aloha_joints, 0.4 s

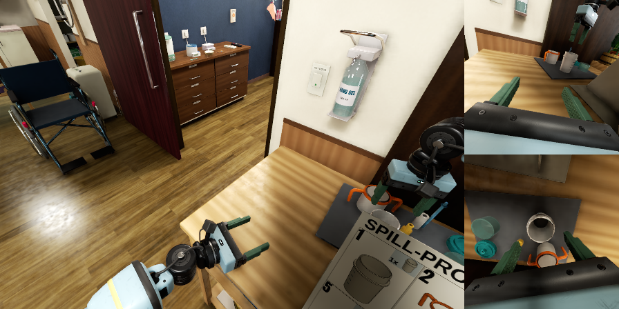R joints 112 77 -102 100 -90 81 -128, 433 -477 178, 0 1 -100, 50 87 1, 85. L joints 49 16 -66 83 -58 13 -89, 465 -121 78, 33 -94 -11, -94 -34 1, 84. Torso joints 472. Base. Camera 154 -12 623, 77 -11 -63, -14 -99 0
[0.848, 0.285, -1.144, 1.456, -1.007, 0.230, -1.547, 0.76, 1.950, 1.346, -1.788, 1.744, -1.570, 1.417, -2.228, 0.77, 0.472, 0.000, 0.000, 0.000]

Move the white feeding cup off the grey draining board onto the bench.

[0.847, 0.285, -1.143, 1.456, -1.007, 0.231, -1.548, 0.76, 1.869, 1.329, -1.809, 1.716, -1.598, 1.321, -2.224, 0.77, 0.472, 0.000, 0.000, 0.000]
